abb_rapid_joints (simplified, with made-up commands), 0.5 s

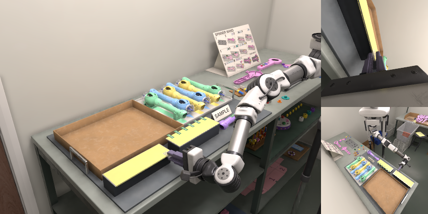R joints -44 88 -134 44 -130 101 34, 759 474 68, 87 -48 -15, 13 -8 99, 10. Torso joints 669. Base. Camera 579 1234 663, 25 -85 -46, -96 -28 0
MoveAbsJ [-44.3,88.4,-133.7,43.9,-129.5,101.3,33.6], v10, fine, tool0;
g_MoveTo 10.1;
Set_torso [669.4];
Set_base [0.0,0.0,0.0];

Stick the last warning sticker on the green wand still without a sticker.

MoveAbsJ [-44.4,88.2,-133.7,43.8,-129.5,101.2,33.5], v10, fine, tool0;
g_MoveTo 0.0;
